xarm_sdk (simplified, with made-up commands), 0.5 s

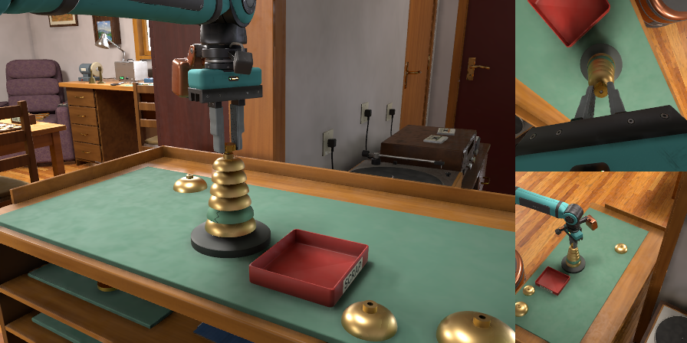R 734 34 183, 0 0 -100, -89 46 0, 23. Camera 137 -337 341, 85 45 -28, 47 -88 -1
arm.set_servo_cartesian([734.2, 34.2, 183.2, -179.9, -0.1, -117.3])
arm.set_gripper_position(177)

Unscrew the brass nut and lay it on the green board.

arm.set_servo_cartesian([734.2, 34.8, 183.7, -180.0, -0.1, -53.5])
arm.set_gripper_position(0)
